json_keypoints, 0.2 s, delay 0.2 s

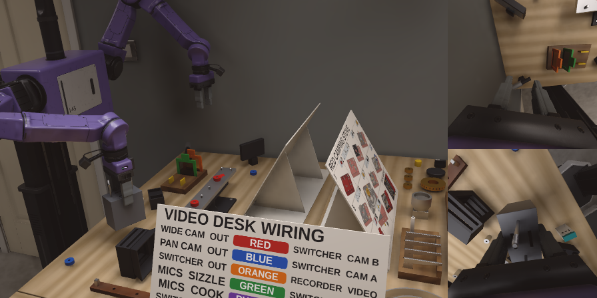R 431 -262 151, -1 0 -100, -88 48 1, 58. L 430 339 252, 0 0 -100, -29 -96 0, 39. Base. Camera 1196 -1230 755, -38 85 -37, 92 38 -8
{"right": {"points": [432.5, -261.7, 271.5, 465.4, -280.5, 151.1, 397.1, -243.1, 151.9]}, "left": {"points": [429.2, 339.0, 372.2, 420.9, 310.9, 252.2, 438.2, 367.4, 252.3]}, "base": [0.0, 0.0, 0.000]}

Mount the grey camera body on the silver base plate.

{"right": {"points": [500.3, -170.3, 296.3, 532.7, -179.9, 176.3, 467.8, -160.9, 176.3]}, "left": {"points": [429.6, 339.6, 371.9, 421.2, 311.4, 251.9, 438.4, 367.9, 252.0]}}
